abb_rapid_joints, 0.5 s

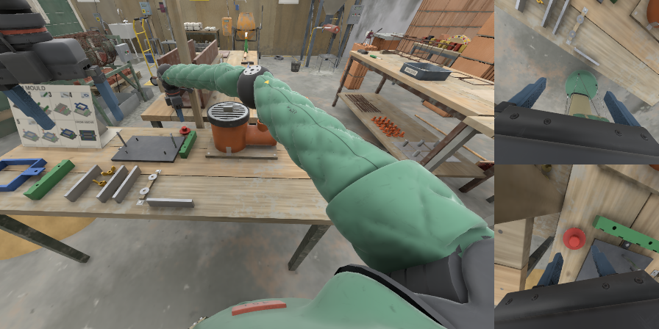R joints 95 -1 -107 39 -73 83 -65, 1031 84 107, -1 0 -100, -97 -24 1, 54. L joints 123 55 -92 130 -60 97 -104, 519 201 387, 0 0 -100, 0 -100 0, 110. Torso joints 587. Camera 143 -19 550, 68 -21 -70, -29 -96 1
T_ROB_R: MoveAbsJ [95.2,-0.7,-107.3,39.4,-73.0,83.1,-65.4], vmax, fine, tool0;
T_ROB_R: g_MoveTo 53.6;
T_ROB_L: MoveAbsJ [122.9,55.4,-91.7,129.6,-59.9,97.4,-104.1], vmax, fine, tool0;
T_ROB_L: g_MoveTo 110.0;
Set_torso [587.4];

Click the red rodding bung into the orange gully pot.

T_ROB_R: MoveAbsJ [92.9,-1.3,-107.7,37.7,-74.1,80.9,-67.5], vmax, fine, tool0;
